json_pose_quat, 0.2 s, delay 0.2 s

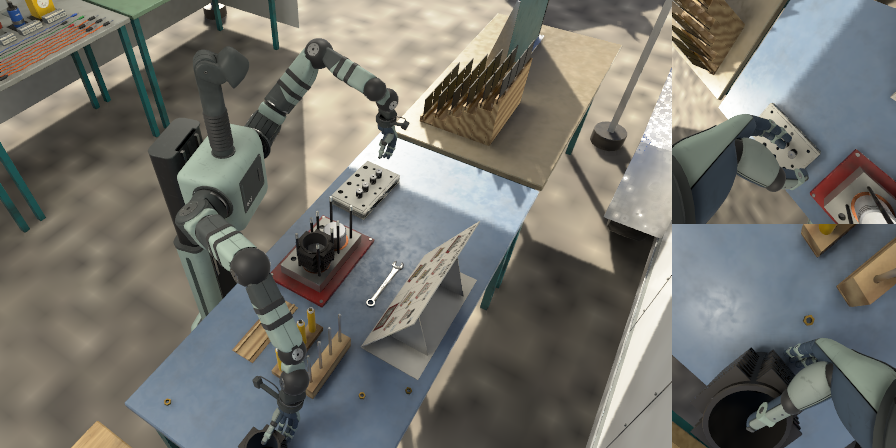R 416 -592 66, -23 -80 -56, 14 54 -83, 81, tips 13 -10 103, 18 89 104, 3 90 105, -11 91 102. L 457 311 281, -14 -56 -82, -21 -79 57, 40, tips 12 -13 104, 20 -65 105, 6 -66 106, -8 -34 55. Base. Camera 747 -1024 1428, -22 64 -74, 95 31 -1
{"right": {"position": [0.416, -0.592, 0.066], "rotation": [0.069, -0.118, -0.874, 0.466], "gripper": 0.081, "thumb": [0.013, -0.010, 0.103], "index": [0.018, 0.089, 0.104], "middle": [0.003, 0.090, 0.105], "ring": [-0.011, 0.091, 0.102]}, "left": {"position": [0.457, 0.311, 0.281], "rotation": [0.298, 0.946, -0.122, -0.037], "gripper": 0.040, "thumb": [0.012, -0.013, 0.104], "index": [0.020, -0.065, 0.105], "middle": [0.006, -0.066, 0.106], "ring": [-0.008, -0.034, 0.055]}, "base": [0.000, 0.000, 0.000]}

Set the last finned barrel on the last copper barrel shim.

{"right": {"position": [0.411, -0.600, 0.063], "rotation": [0.068, -0.118, -0.874, 0.466], "index": [0.018, 0.088, 0.104], "middle": [0.003, 0.089, 0.105]}, "left": {"thumb": [0.013, -0.013, 0.104], "middle": [0.005, -0.066, 0.106]}}
